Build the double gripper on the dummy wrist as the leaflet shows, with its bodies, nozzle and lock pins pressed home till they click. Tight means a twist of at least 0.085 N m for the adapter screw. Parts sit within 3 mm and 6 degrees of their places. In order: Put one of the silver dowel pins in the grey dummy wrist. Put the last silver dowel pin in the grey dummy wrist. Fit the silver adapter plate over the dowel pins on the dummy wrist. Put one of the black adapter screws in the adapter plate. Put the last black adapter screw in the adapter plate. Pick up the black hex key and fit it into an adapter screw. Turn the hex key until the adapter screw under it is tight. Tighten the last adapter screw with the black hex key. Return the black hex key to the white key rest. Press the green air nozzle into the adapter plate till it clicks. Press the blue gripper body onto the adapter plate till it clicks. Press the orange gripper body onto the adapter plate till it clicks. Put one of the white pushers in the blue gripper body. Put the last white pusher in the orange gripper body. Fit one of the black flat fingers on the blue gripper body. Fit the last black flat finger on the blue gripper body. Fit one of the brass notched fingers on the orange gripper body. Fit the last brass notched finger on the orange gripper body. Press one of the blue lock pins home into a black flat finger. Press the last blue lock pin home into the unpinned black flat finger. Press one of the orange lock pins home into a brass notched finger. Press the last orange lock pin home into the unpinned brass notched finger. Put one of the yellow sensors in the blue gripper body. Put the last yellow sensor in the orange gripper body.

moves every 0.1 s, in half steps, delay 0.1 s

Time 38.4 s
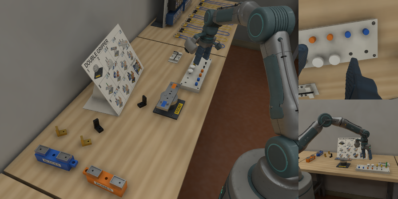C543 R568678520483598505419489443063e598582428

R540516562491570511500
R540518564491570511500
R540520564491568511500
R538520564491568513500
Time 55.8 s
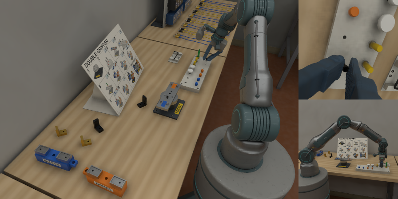C543 R586692553474596510411472537008e598583462

R445432424500500502500
R442440416
R440450414
R438454411500500502500
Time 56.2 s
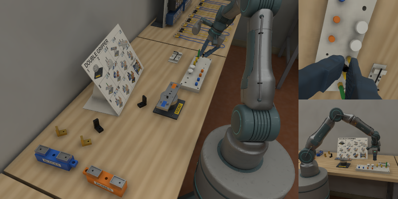C543 R574676536473596511412471537008e592566444

R437462409
R437466407
R435472407498498504500
R435476407500498504500
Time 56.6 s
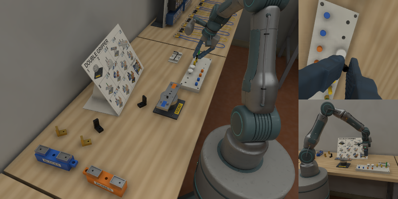C543 R560669517473596512412470537008e587557427

R435482405
R435486405500500502500
R433494405
R433502405
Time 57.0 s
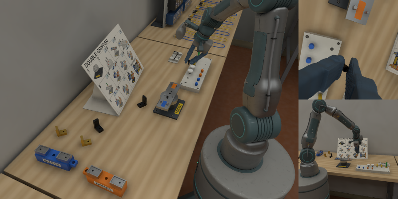C543 R549666500472595512412469536008e585552415

R435512407500500504500
R437524409
R446544420
R456560435
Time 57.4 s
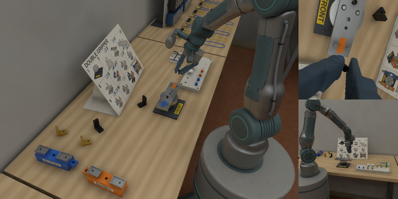C543 R535669481471595512413468537008e584549404

R474564461
R490554483
R500530496
R502510498
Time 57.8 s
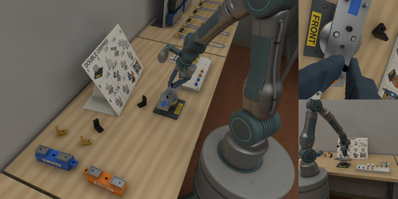C543 R528683472470595512413468537008e579551409

hold
hold
R498502498
R498506498
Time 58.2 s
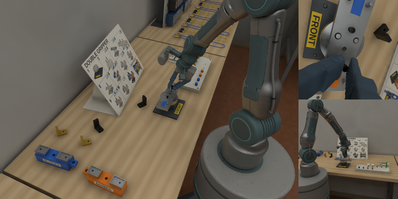C543 R529683472470595512413468537008e579551410

R498508498
R500506498
R500504498
R502504498
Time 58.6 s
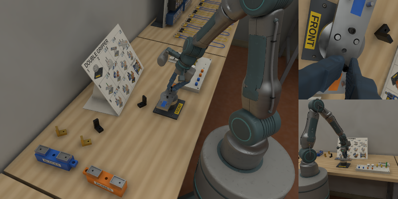C543 R528685472470595512413468537008e578552411

R502506498
R500506498
hold
hold
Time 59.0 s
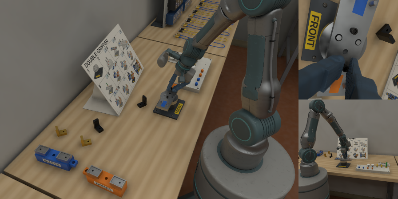C543 R528687472470595512413468537008e577552412

R502498498
hold
hold
R500504498
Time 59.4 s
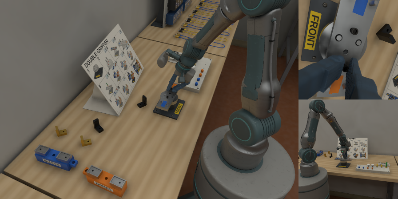C543 R528687472470595512413468537008e577552412

R500508498
R500506498
hold
hold
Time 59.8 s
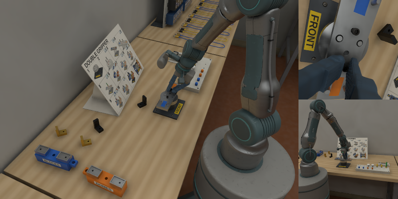C543 R528688472470595512413468537008e577553413

R502498496502500500510
R500498498502500500506
R500498498
hold
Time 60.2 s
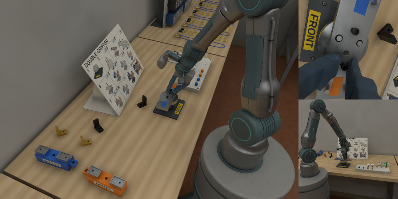C543 R528688472470594513413467536016e577552413

hold
R500498498
R498498498
hold
R498496498
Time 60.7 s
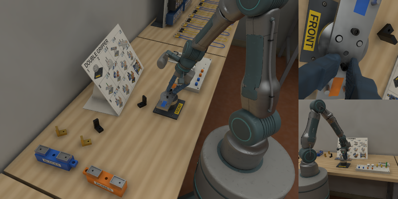C543 R528688472470595512413467536014e577553413

hold
hold
R502486498
R500472498498500500500
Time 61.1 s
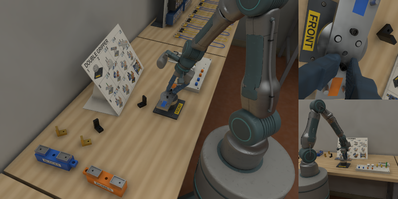C543 R528688472470595512413467536014e577553413

R494460497497500494500
R488458495493500487500
R483466492490500477500
R481474490487500471500
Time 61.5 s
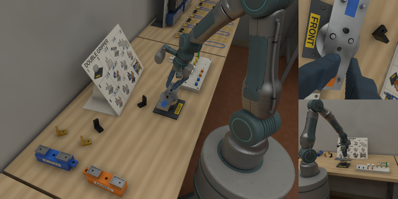C543 R526680472476597509411474537014e578551409

R477484490485500466500
R479490490487500469500
R487494493492500479500
hold
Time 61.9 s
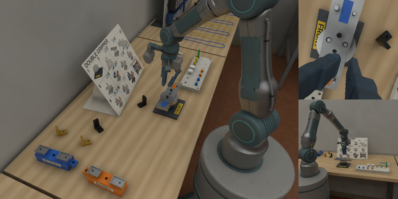C543 R522678470499600500408499539014e571553412

hold
R502498498
hold
hold
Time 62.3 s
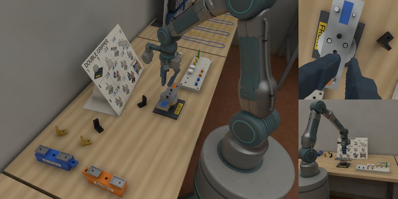C543 R522677470501600499408501539014e569554413

hold
R500498500
hold
hold
hold
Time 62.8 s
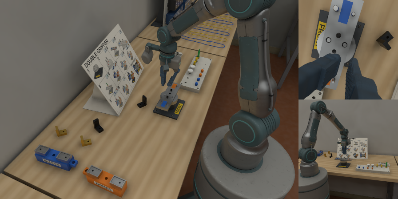C543 R522678470500600499408501539014e569554413

R508498517502500502495
R516500542503500506500
R523502571505500511500
R527504589505500513500
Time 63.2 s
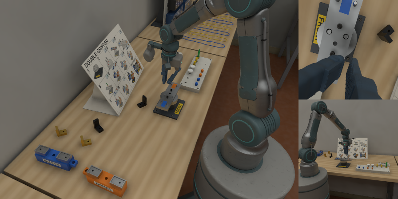C543 R524678476497600501408497539009e570554415

R530506599505500513500
R532508606507500513500
R532510606509500513500
R532510606509500513500
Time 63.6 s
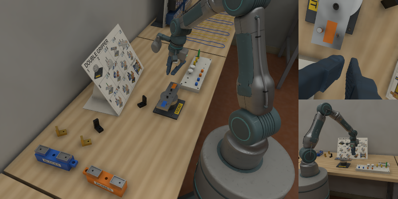C543 R529680498488599504408487538009e571558426

R532510604509500515500
R532510604507500515500
R532510604507500513500
R530512605509500513500
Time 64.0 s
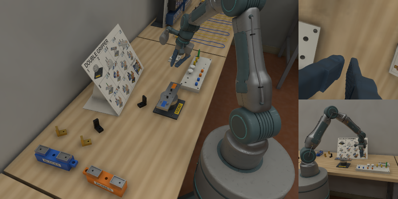C543 R536683520477597507410476537009e574565439

R530512605509502515500
R532512604509502515500
R530514603509500513500
R528516605509500513500
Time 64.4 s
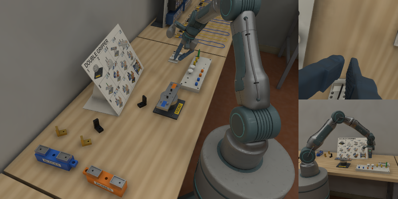C543 R542686543468594512413466536009e579575453

R528518605507500515500
R528518603507500515500
R526520599509500513500
R523524593509502513500
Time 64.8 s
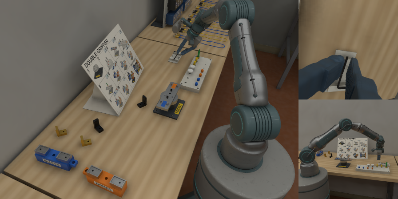C543 R548691568458589516417455534009e585595471

R515526574507502511500
R509526551505500509500
R500514522504500504500
R500504504
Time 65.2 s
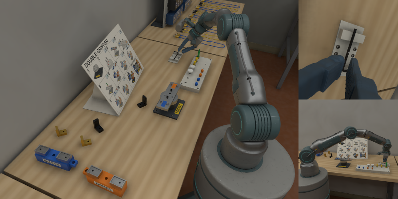C543 R551696580453586518420449533009e588609478

hold
hold
R500496498
hold
R494502495
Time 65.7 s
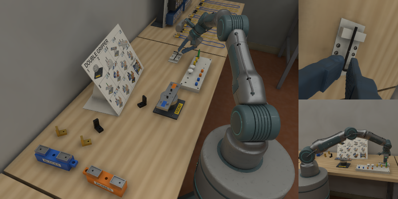C543 R551696580453586519420449533009e588608478

R486514495500502500500
R480524496
R480528500
R484526502
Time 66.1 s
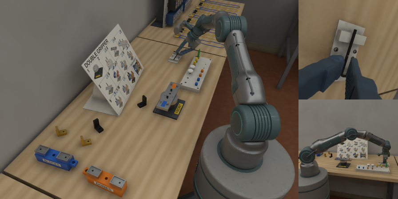C543 R547701580453586519421449534009e586611479

R488524503
R490518501
R492514499
R496508500
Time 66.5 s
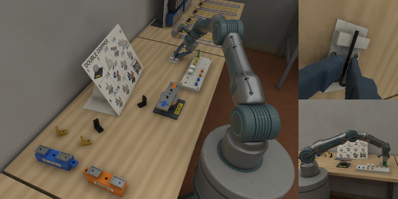C543 R545706581453586519421449534009e584615480

R498504498
hold
R498502496
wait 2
R498502496500502500492
hold
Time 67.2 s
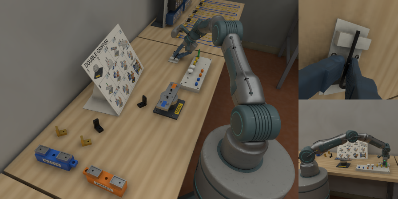C543 R545706581453586519421449534008e584615480

hold
hold
hold
hold
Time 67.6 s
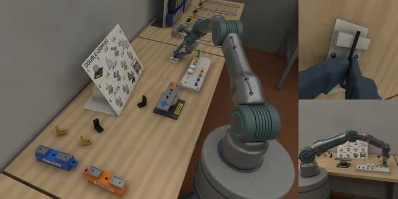C543 R545706581453586520421449534000e584615480

hold
hold
R498506496500500500503
hold
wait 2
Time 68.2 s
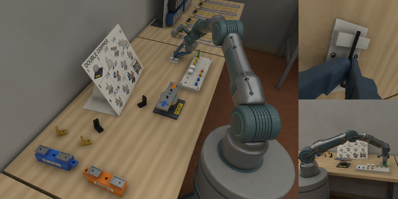C543 R545706581453586520421449534008e584615480

hold
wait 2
R504492496
R509482493
R515472491
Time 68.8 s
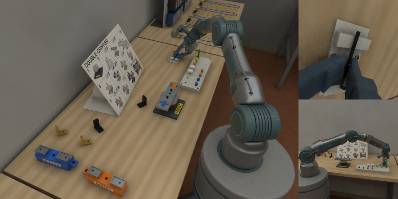C543 R545706581453586519421449534008e584614480

R517464490
R519464490
R517462492
R515470493
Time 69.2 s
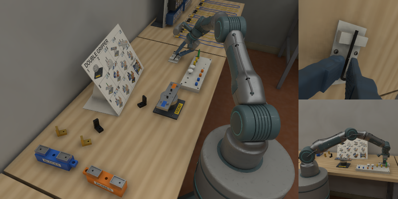C543 R548701580453586520421449534008e586609478

R510476497
R506486499
R502492498
hold
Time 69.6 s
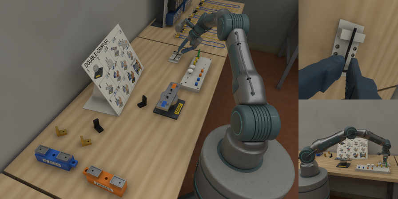C543 R550696580453586520421449534008e587607477

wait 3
R500496496
hold
R500494496
hold
R500496496
R498500496
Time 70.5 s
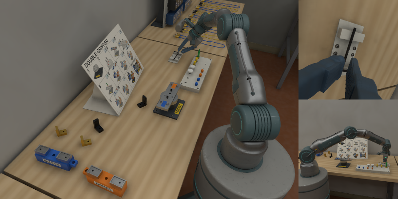C543 R550696580453586520421449534008e587607477

R492508495
R486520495
R482528498500502500500
R481530504
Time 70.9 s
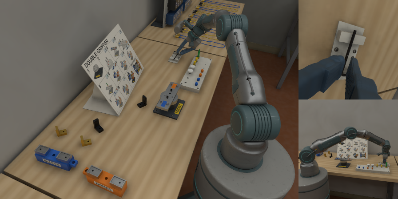C543 R548699579453586520421449534008e586608478

R485524505
R490522503
R492514501
R494510499
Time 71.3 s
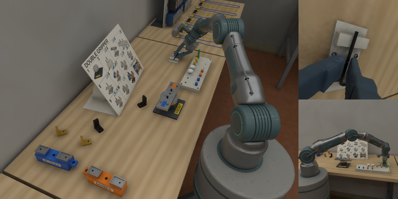C543 R545705581453586520421449535008e585613480

R496506498
R498504498
R500500498
hold
hold
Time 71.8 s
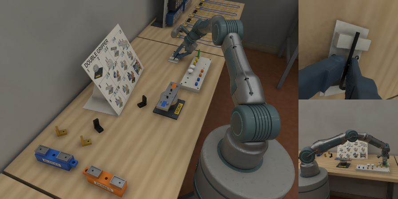C543 R545707581453586520421449535008e584614480

R500500498500500500493
hold
hold
hold
hold
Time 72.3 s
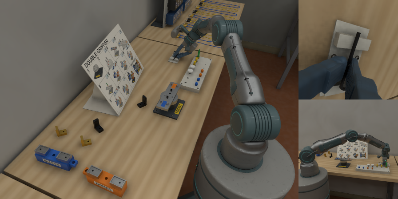C543 R545707581454586520421449535004e584615480

hold
hold
hold
R498506496500500500510
R498506496500500500503
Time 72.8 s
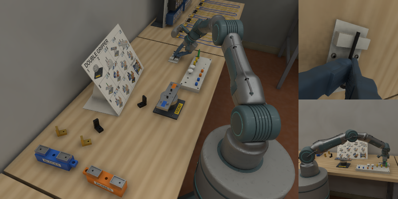C543 R545706581453586520421449535000e584614480

hold
hold
hold
hold
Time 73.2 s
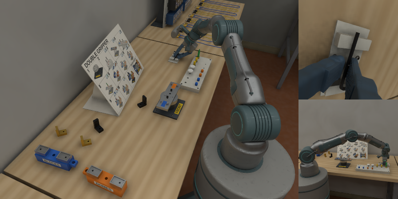C543 R545707581454586520421450535008e584614480

hold
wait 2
R502490496
R507482495
R513470491
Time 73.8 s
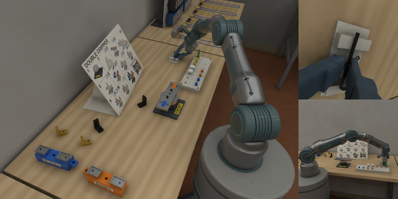C543 R545706581454586520421450535008e584614480

R517466490
R519462490
R519464490
R515468495
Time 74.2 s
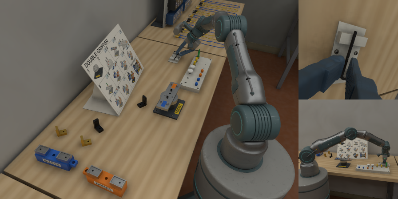C543 R549699579453586520421449535008e586607478

R510474497
R506486499
hold
hold
